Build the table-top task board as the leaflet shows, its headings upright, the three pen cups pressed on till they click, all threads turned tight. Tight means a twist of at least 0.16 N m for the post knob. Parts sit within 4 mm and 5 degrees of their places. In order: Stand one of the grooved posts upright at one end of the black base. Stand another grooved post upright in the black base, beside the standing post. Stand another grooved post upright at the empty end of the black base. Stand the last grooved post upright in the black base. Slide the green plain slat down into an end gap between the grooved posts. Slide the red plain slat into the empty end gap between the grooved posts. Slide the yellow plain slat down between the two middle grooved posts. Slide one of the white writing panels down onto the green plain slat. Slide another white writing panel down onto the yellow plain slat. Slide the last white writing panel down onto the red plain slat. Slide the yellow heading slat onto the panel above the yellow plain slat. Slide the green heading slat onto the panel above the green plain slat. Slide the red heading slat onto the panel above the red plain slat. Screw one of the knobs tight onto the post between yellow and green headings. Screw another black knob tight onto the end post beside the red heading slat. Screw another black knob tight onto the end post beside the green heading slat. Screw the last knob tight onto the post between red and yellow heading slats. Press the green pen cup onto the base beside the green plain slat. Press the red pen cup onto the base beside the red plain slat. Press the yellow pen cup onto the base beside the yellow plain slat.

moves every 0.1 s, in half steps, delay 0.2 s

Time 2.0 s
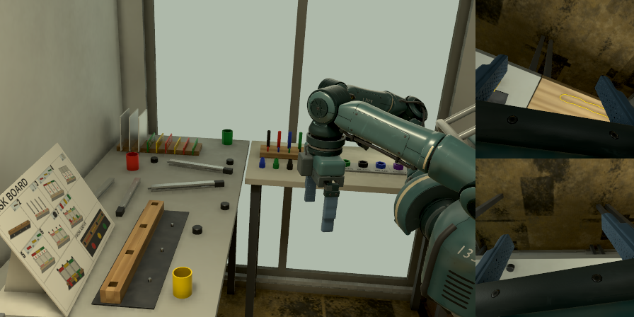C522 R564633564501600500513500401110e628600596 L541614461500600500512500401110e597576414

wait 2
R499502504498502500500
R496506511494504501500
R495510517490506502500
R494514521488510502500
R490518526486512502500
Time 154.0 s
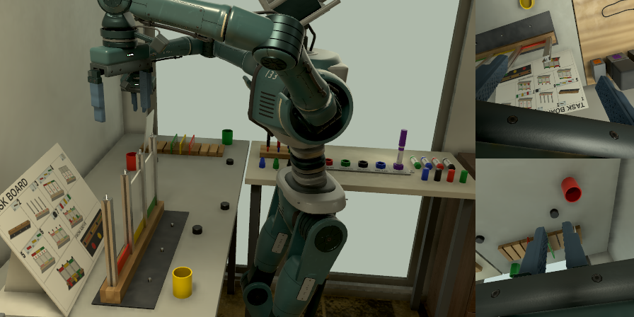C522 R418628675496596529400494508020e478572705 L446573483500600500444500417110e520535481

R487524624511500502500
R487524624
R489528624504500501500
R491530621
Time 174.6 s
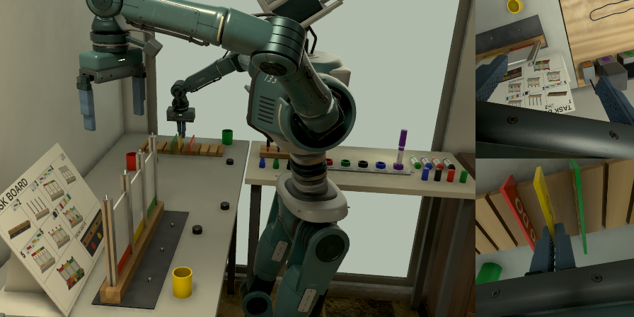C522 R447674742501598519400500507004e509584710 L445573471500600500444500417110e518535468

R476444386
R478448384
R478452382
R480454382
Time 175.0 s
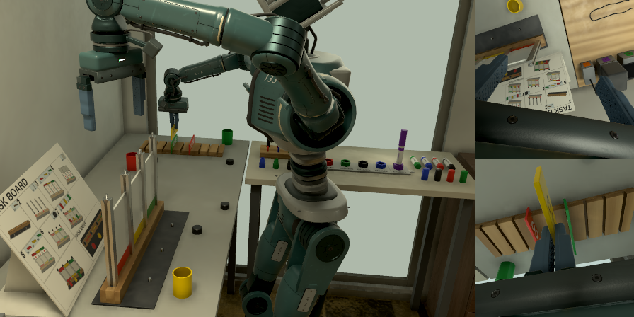C522 R442659721501598520400500507004e514583711 L445573471500600500444500417110e518535468

R484456381
R485456381
R485456379
R487456380
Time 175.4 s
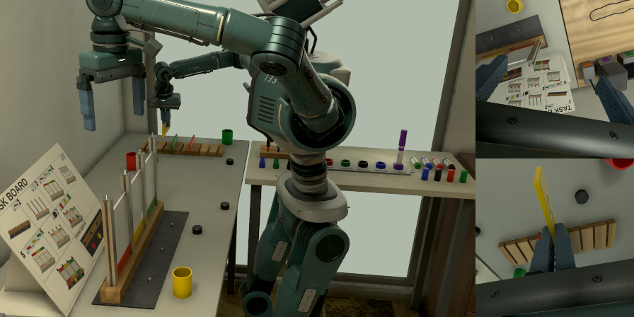C522 R437648695501598520400500507004e507582709 L445573471500600500444500417110e518535468

R489456380
R491456380
R493458379e424474450
R493458379
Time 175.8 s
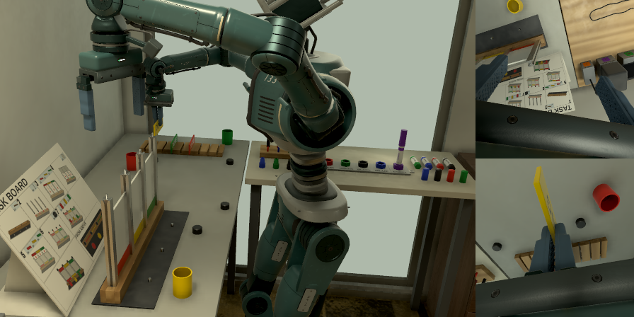C522 R434638668501598520400500507004e493579704 L445573471500600500444500417110e518535468

R496458381
R497460379
R499460378
R499462378e438470413
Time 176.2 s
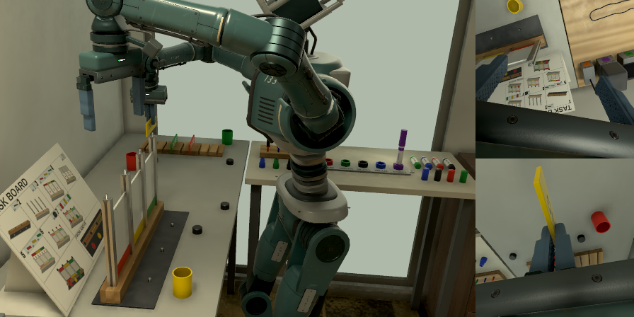C522 R433629641501598520400500507004e476574692 L445573470500600500444500417110e518535468

R501464378e446468408
R503464378498502500500
R505464377
R505468377e469474392
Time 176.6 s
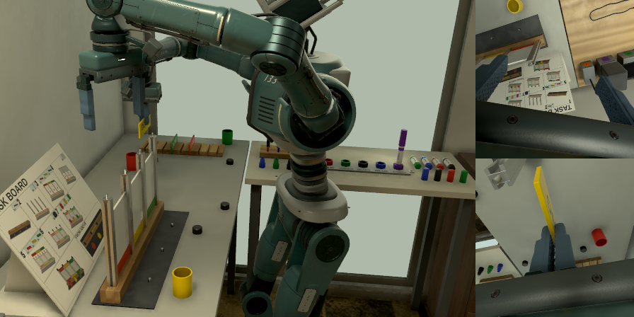C522 R432620614501598520400500507004e461567672 L445573471500600500444500417110e518535468

R507470375e482458385
R509472375e492462382
R509476375e497482379
R509484375e505494377
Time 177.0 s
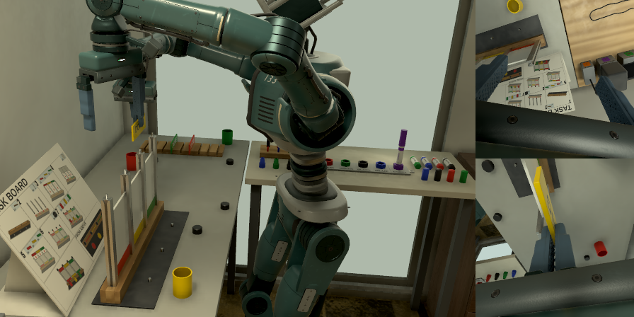C522 R433613586502598520400500508004e454560648 L445573471500600500444500417110e518535468

R512496380
R512506390
R507522424
R503534461
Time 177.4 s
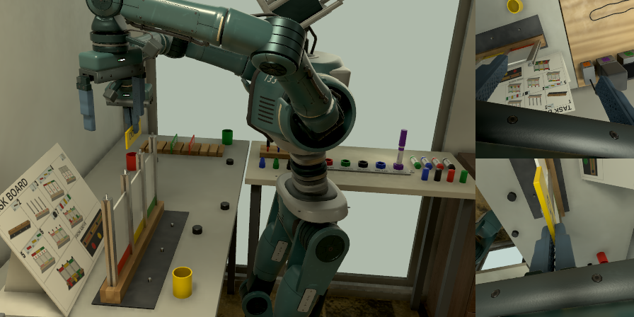C522 R435609559502598520400500509004e455558621 L445573470500600500444500417110e518535468

R500526488
hold
hold
hold
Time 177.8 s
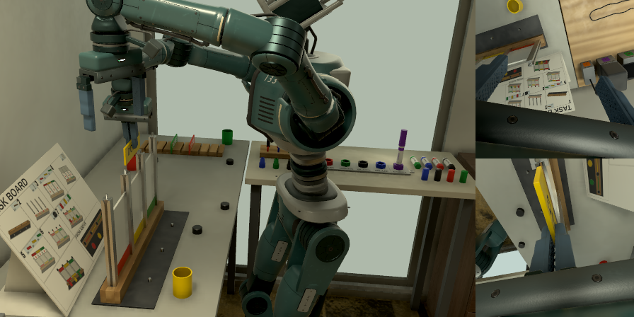C522 R436615548501598519400500508004e457562609 L445573471500600500444500417110e518535468

hold
R498504502
R500510502
R500512500502498500500
R500512500
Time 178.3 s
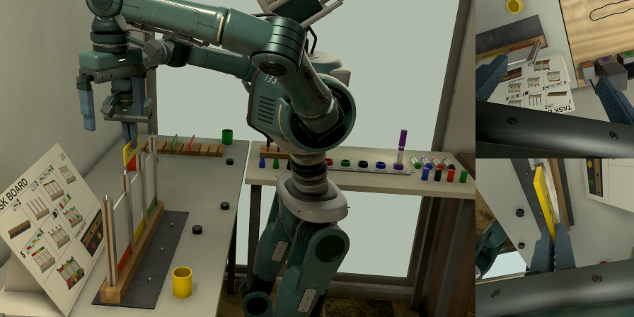C522 R436615548501598519400499508004e457562610 L445573471500600500444500417110e518535468

R500512500
R500512500
R500512500
R500510500
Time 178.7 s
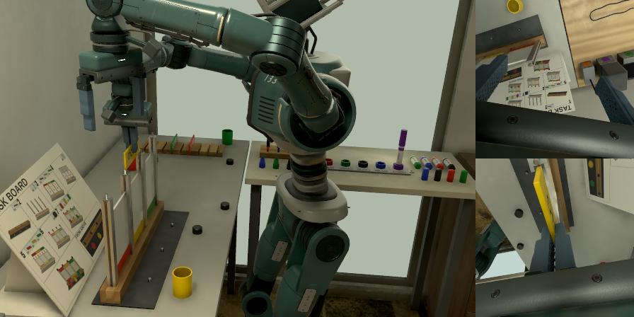C522 R436618548501598520400500507004e457563609 L445573470500600500444500417110e518535468

R500510500
R500512500
R500512500
R500510500
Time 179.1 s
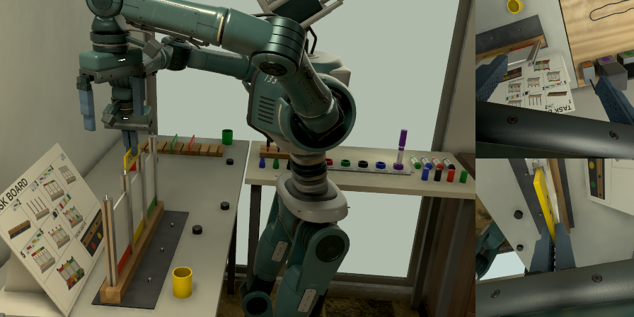C522 R436620548501598520400500507004e456564609 L445573470500600500444500417110e518535468

R500510500
R500512500
R500512500
R500510500
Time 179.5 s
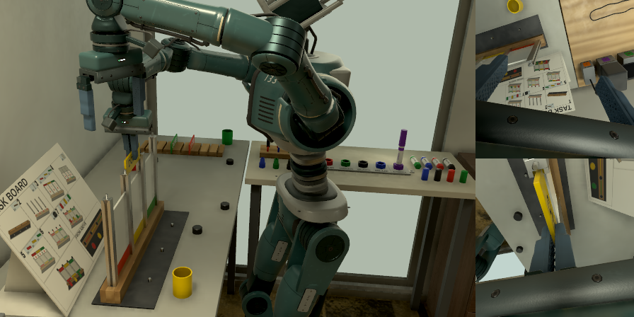C522 R436622548501598520400500507004e456565610 L445573471500600500444500417110e518535468

R500510500
R500510500
R500512500
R500512500
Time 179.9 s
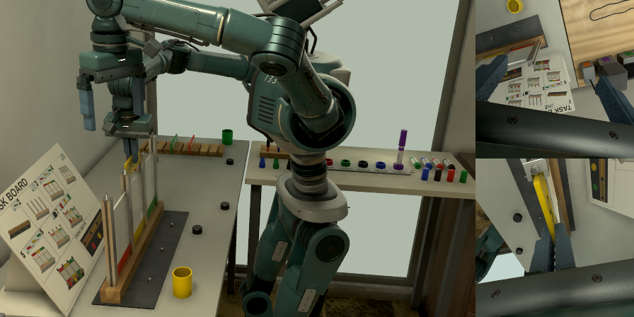C522 R436625548501598520400500507004e456567610 L445573471500600500444500417110e518535468

R500512500
R500510500
R500510500
R500510500
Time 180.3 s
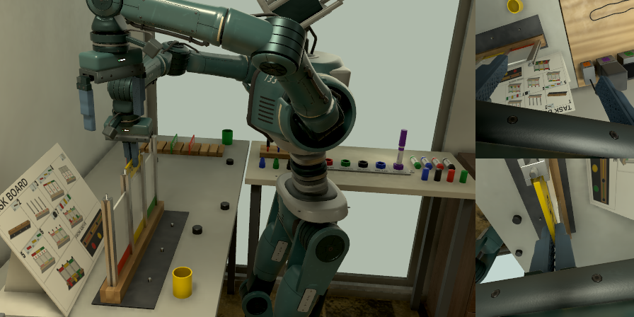C522 R436628548501598520400500507004e456568610 L445573471500600500444500417110e518535468

R500512500
R500508500
hold
R500500500
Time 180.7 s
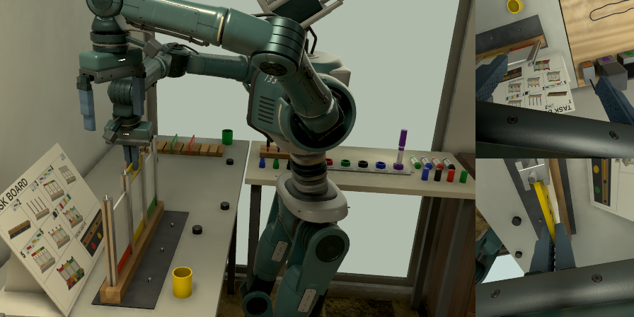C522 R436630548501598520400500507004e455569610 L445573471500600500444500417110e518535468

hold
hold
R500500500500500500516
hold
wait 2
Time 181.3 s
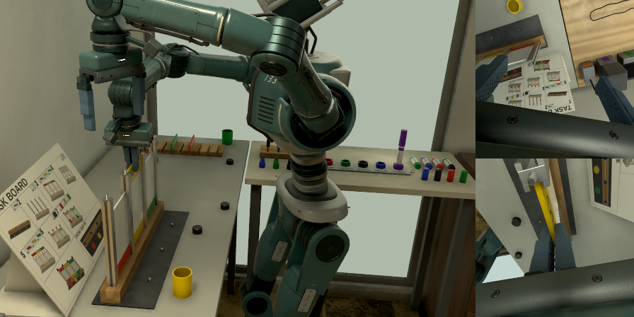C522 R436630548501598520400500507008e455569610 L445573471500600500444500417110e518535468

hold
hold
R500476500
R497454505
R487444531
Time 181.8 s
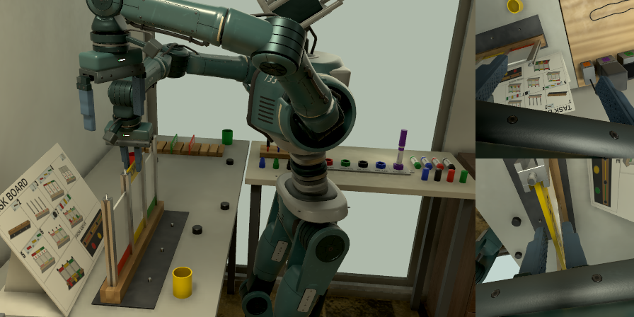C522 R436630548501598520400500507020e455569610 L445573471500600500444500417110e518535468

R478448563
R476460595
R480478619
R486492630
